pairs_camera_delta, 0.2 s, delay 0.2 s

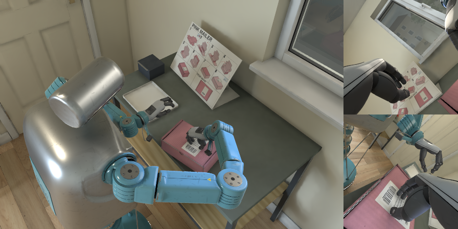R 109 132 1345, 5 58 82, -77 -50 40, 33, tips 16 24 124, 21 72 125, 4 72 125. L -9 -30 1397, 59 -4 81, -46 81 37, 15, tips 15 -32 125, 21 -61 126, 4 -62 125. Base. Camera 1173, 0 -67 -74

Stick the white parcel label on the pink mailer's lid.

R: position x=+12 y=-12 z=-26 rotation rx=+0.2 ry=-0.3 rz=+0.0 grip=+45 thumb thumb_x=-2 thumb_y=-25 thumb_z=+0 index index_x=+0 index_y=+20 index_z=+0 middle middle_x=+0 middle_y=+20 middle_z=+0 | L: position x=-24 y=-32 z=+13 rotation rx=+0.0 ry=+0.0 rz=+0.0 grip=+38 thumb thumb_x=+0 thumb_y=+22 thumb_z=+0 index index_x=+0 index_y=-22 index_z=+0 middle middle_x=+1 middle_y=-19 middle_z=+0 | base forward=+0 left=+0 turn_left=+0.0
